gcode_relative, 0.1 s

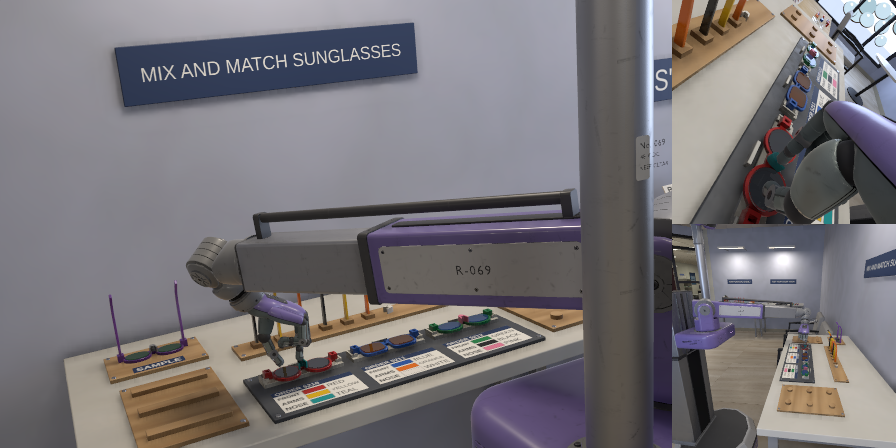R 659 237 40, -1 -1 -100, -5 -100 1, 7, tips 15 29 122, 15 66 123, 6 36 86, -8 31 79, -18 32 70. Base. Camera -443 560 534, 91 -36 -22, -39 -92 -10

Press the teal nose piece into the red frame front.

G91 G1 X0.4 Y-0.7 Z-1.2 A0.0 B0.0 C0.0 S6.7
